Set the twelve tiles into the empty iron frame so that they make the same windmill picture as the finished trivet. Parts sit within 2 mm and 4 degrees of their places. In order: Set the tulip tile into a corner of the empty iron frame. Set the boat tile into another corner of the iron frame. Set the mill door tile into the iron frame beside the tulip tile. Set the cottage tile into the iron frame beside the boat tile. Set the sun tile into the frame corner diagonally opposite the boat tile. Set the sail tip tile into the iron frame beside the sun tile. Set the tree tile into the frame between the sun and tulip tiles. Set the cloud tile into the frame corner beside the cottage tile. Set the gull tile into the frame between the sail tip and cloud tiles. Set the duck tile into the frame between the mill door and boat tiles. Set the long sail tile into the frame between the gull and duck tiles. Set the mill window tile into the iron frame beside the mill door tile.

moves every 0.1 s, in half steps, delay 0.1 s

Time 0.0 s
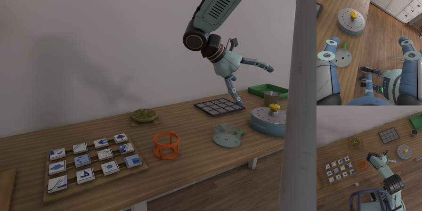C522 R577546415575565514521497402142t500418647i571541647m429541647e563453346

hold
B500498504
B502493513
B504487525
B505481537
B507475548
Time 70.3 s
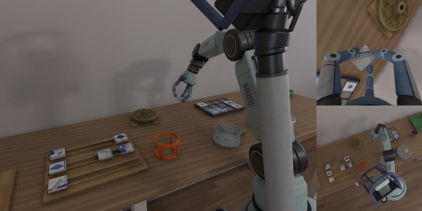C522 R534589503461592499451481585044t500465646i517510642m470519646e570515419

R605516579502468494500
R607518577502468494500
R607520577502470494500
R603524575502470494500
R592532568502474494500
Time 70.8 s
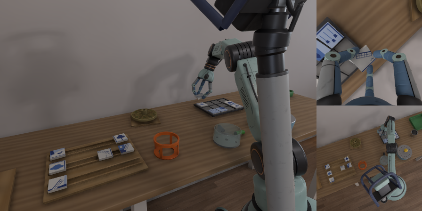C522 R563594523468594489427483566044t500465646i517510642m470519646e580532444

R573538555502478496500
R544538533502486498500
R521536515
R506520504
hold
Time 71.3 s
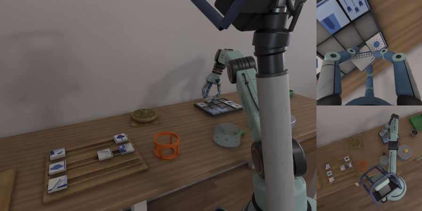C522 R574603531471595486420484558044t500465646i517510642m470519646e586544453

hold
hold
R498506496498500498500
R498510494
R498512496
R500510498
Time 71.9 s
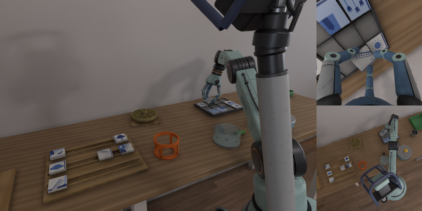C522 R574604530472595486420485558044t500465646i517510642m470519646e585544453

R500512500
R500512500
hold
hold
hold
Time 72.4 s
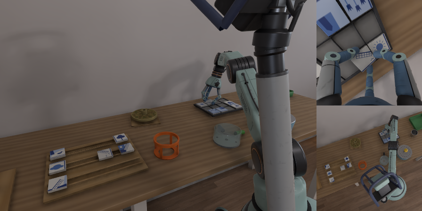C522 R574607530472595486420485558044t500465646i517510642m470519646e585544453

Rt500506498m506493498
Rt500501500m501500500
Rt500498500i502501500m498501500
Rt500496500i504502500m497501500
hold
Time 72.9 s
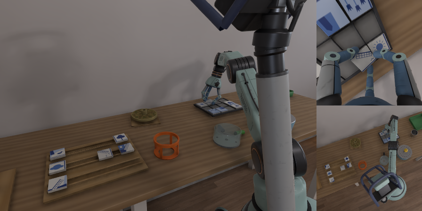C522 R574607530472595486420485558048t500463647i518510642m468521647e585544453

hold
Rt500501500i509505503m500499500
Ri510506504m500498500
Ri510506503
Ri506504502
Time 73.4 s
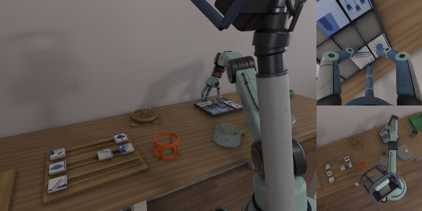C522 R574607530472595486420485558057t500461647i528516645m467520647e585544453

hold
hold
R496484498t500495500i506503500m496502500
R490466493500502500500
R469454476498512502500
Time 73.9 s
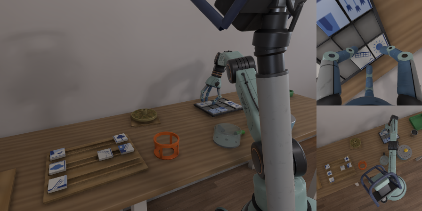C522 R573603530472595486420485559067t500458647i536521646m464521647e585542452

R445454456498522504500
R420460435498528504500
R407468422498534506500
R401478417500538506500
R399482415500538506500
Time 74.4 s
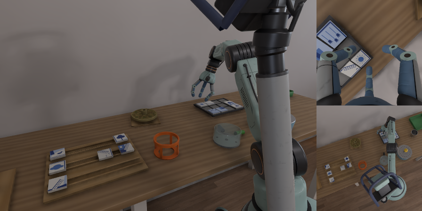C522 R552594513464593494440482578070t500457647i538521646m463522646e575522431

R397486413498538506500
R397488413498540506500
R397490415499540508500
R399492413502538506500
R399494413502538506500
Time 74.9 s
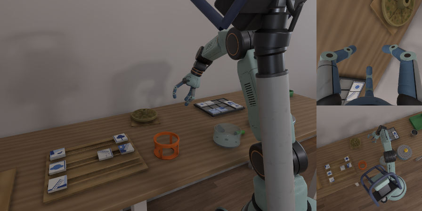C522 R526591492459591507471480593070t500457647i538521646m463522646e569509404

R399496413502538506500
R399498413502538506500
R397498411502540506500
R399498411502540506500
R403500416502538506500
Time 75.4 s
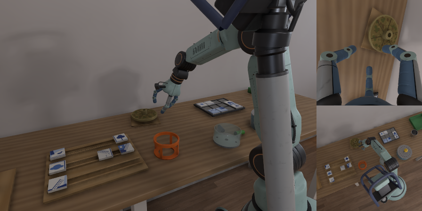C522 R499590469461589524507476597070t500457647i538521646m463522646e573504389

R403502416502536506500
R405504418504536506500
R405506416504536506500
R401510413504538504500
R407516420504536504500
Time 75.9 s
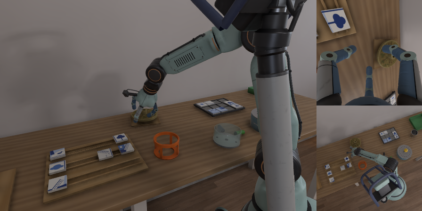C522 R473591447468586540540474588070t500457647i538521646m463522646e566507392

R418522431506532504500
R447526452504522502500
R472532474502512502500
R491524491
R498510498
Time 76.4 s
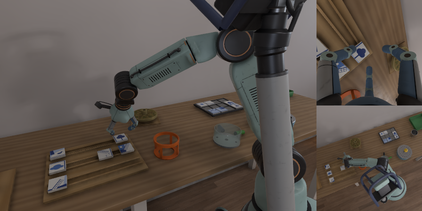C522 R457598434476584549558472576070t500457647i538521646m463521646e552512392

hold
hold
R495522508498498500500
R491540515
R493540512
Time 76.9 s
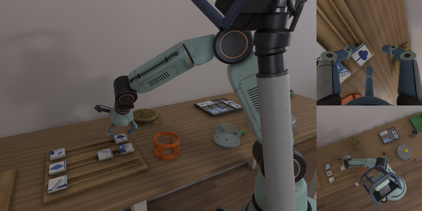C522 R456604436475584548557473577070t500457647i538521646m463521646e549513393

R498528504
R500514500
hold
hold
R500500500t500506500i495497500m505497500
Rt500512500i490494500m510494500
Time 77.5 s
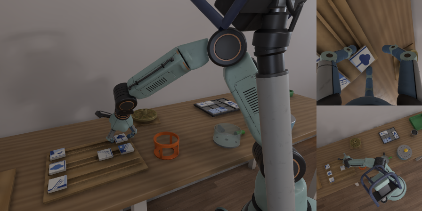C522 R456606436475584548557473577070t500457647i538521646m463521646e548514394

Rt500512500i490494500m510494500
Rt500501499i498499499m502499499
Rt500503498i496498498m507494497
Rt500508497i492496497m512490495
Rt500510497i491495497
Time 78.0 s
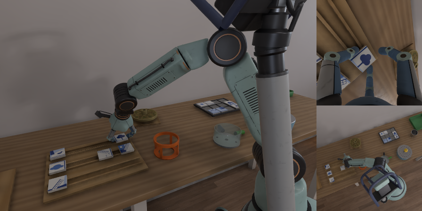C522 R456606436475584548557473577052t500463646i526515645m470519646e548514394

Rt500513497i491495498m512489496
Rt500513497
Rm510487496
Rm510485496
R500496500
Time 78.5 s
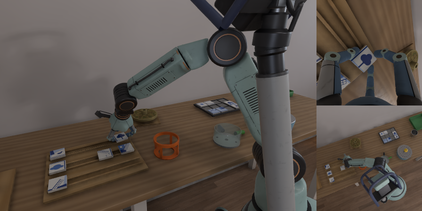C522 R456606436475584548557473577044t500465646i518510643m472521646e548514394

R502484502
R510468507
R535458524496500500500m509484496
R561456544
R586462564494500498500
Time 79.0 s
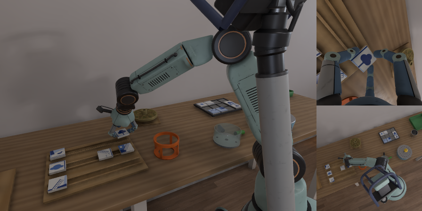C522 R461599439475585547557474578045t500465646i518510643m471520646e556510394

R599472575494500496500
R607480581494502496500
R607486579494502496500
R607490579494502496500
R609492579494502496500
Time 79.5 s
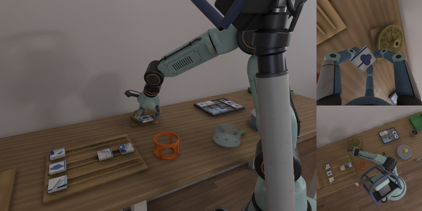C522 R489593459477588542557477579045t500465646i518510643m470520646e572505391

R609494581494502496500
R609496581494502496500
R609498581494502494500
R609500581494502494500
R609502581494500496500m510484495
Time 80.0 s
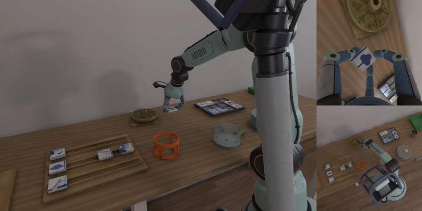C522 R521592483481591536557480580045t500465646i518510643m470520646e573504390

R609504581494500496500
R607506579494502494500
R609508579494502494500
R609512579494502496500
R605518579494502496500
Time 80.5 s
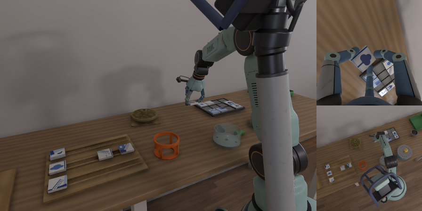C522 R548594502484594531557483580045t500465646i518510643m470519646e571508404

R594524568494500496500
R579530555496500496500
R548534535
R521534517500502498500
R506522504
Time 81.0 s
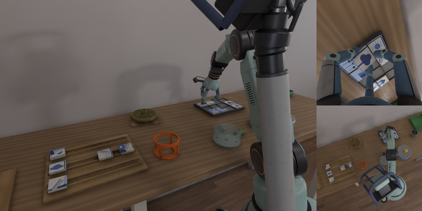C522 R568601517486595527557485581045t500465646i518510643m470519646e574514418

Rm509484495
hold
hold
hold
R498510500
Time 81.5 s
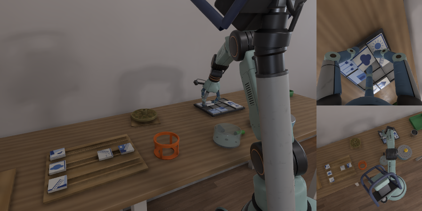C522 R569603517487595527558485580045t500465646i518510643m468518646e574514419

R498520500
R500520500
R500514500
R500508500
hold
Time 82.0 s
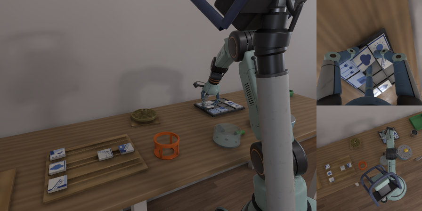C522 R568607517487595527558485580045t500465646i518510643m468518646e574515420

hold
Rt500509498m510491497
Rt500503499m503496499
Rt500499500i501501500m499500500
Rt500497500i503502500m497501500
Rt500497500m497501500
